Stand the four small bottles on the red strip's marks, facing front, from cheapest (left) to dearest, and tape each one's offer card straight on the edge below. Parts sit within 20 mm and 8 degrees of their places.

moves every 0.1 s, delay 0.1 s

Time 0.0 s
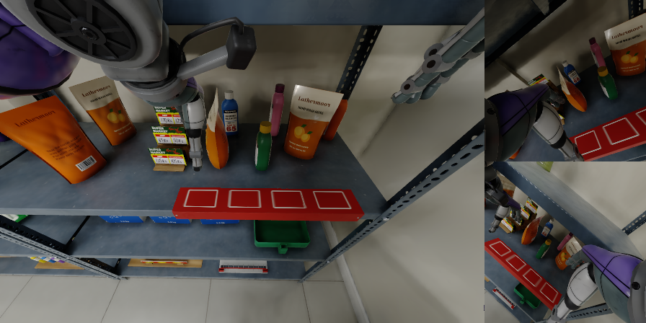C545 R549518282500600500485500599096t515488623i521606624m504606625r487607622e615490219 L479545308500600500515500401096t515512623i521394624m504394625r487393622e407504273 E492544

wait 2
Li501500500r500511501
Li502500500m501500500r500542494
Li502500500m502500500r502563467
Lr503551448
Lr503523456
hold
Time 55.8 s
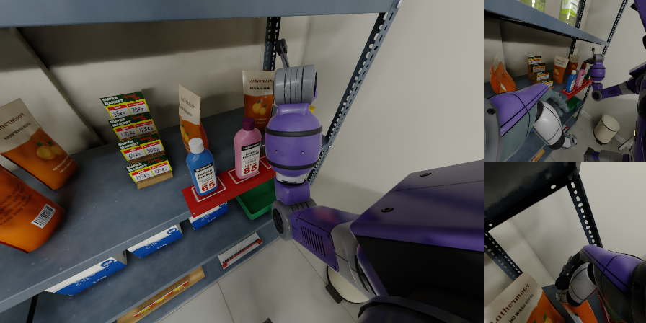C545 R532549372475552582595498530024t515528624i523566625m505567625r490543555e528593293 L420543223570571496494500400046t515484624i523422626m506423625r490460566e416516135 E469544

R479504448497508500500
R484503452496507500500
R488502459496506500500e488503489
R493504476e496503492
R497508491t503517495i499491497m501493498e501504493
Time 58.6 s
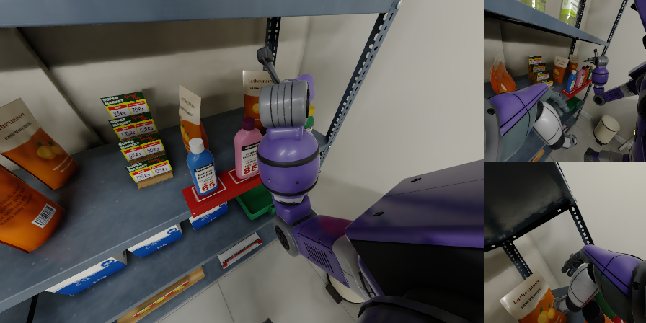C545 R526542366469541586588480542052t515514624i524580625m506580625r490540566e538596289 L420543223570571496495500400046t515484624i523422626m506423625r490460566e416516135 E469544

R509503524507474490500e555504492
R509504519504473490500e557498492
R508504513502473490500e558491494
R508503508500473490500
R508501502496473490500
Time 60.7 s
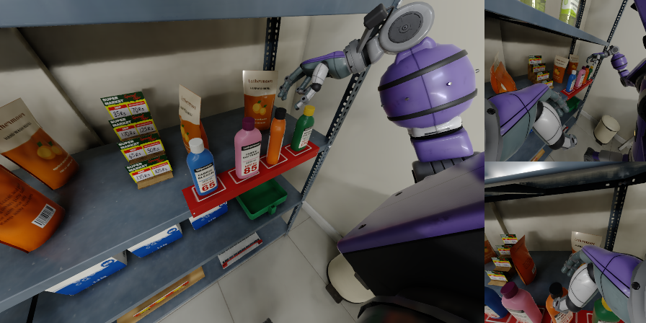C545 R529545353443579476461500592052t515514624i524580625m506580625r490540566e597560297 L420543223570571496494500400046t515484624i523422626m506423625r490460566e416516135 E469544

R488520495t500503500i500498500m500498500r500500501
R490515497t500504500i500498500m500498500r500501500
R494510498t501512498i499493499m500494499r500500498
Rt500502500i500498500m500499500r500500499
Rt500497500m500500501r500500501
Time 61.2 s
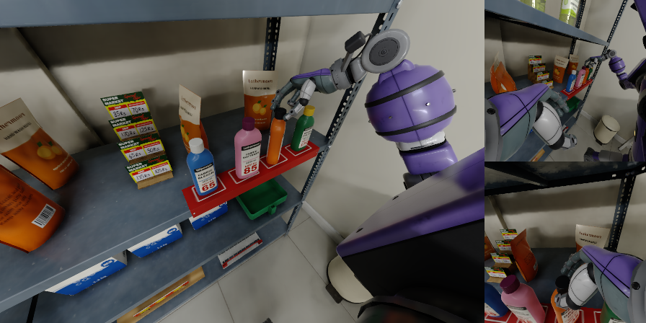C545 R525552351443579476461500592035t516524623i523574625m506575624r490540565e596565295 L420543223570571496494500400046t515484624i523422626m506423625r490460566e416516135 E469544

Rt499498501i501499500m500499501
Rt500503500i500495500m500495500r500500501
Rt500504500
Rt500504500i500495500m500495500
Rt500503500i500495500m500495500
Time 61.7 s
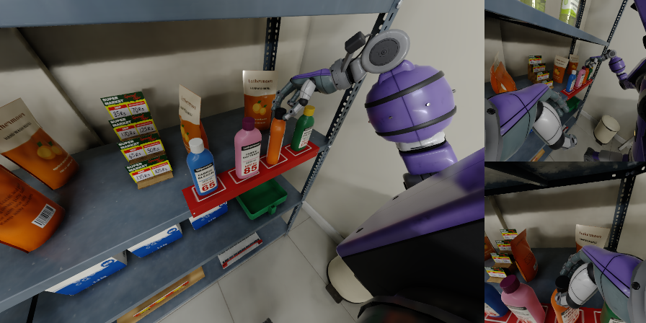C545 R525552351443579476461500592032t515524624i524570625m506571625r490540566e596565295 L420543223570571496494500400046t515484624i523422626m506423625r490460566e416516135 E469544

Rt500503500i500495500m500495500
Rt500503500i500495500m500495500
Rt500499500i500499500m500495500
Rt500504499i500498499m500498499
Rt501514496i499494498m500495497r500500497
Rt502523493i499490497m499492496
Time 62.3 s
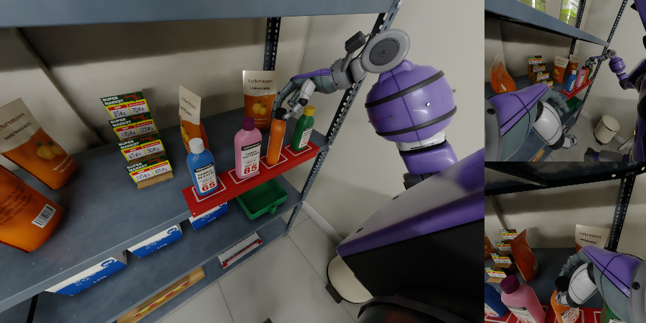C545 R525552351443579476461500592025t515526624i524566625m506566625r490540566e596565295 L420543223570571496494500400046t515484624i523422626m506423625r490460566e416516135 E469544

Rt502522493m499490496r500500497
R500499500i498489497r500500497
R500495500t502521494r500500497
R500492500r500500497
R500492500r500500497
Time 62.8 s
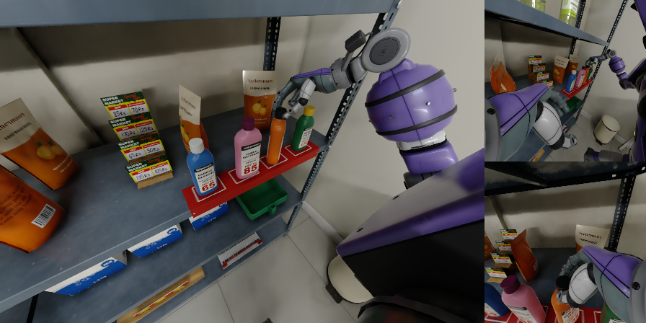C545 R525551351443579476461500592023t514527624i523565625m506566625r490541560e596564296 L420543223570571496494500400046t515484624i523422626m506423625r490460566e416516135 E469544

hold
R501498500r500501497
hold
hold
R500499500r500501499
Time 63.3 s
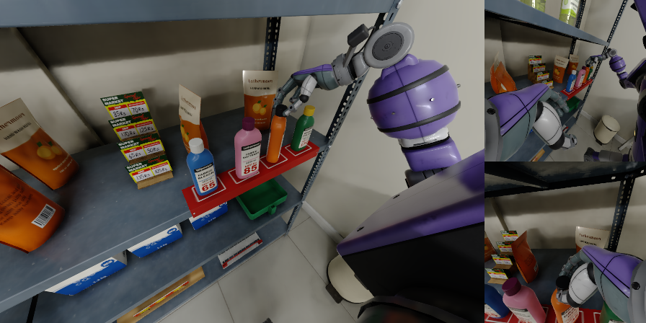C545 R525550351443579476461500592023t514527624i523565625m506566625r490541557e596563296 L420543223570571496494500400046t515484624i523422626m506423625r490460566e416516135 E469544

hold
hold
R500496501500507500500
R500493503500514500500
R501492503500519500500
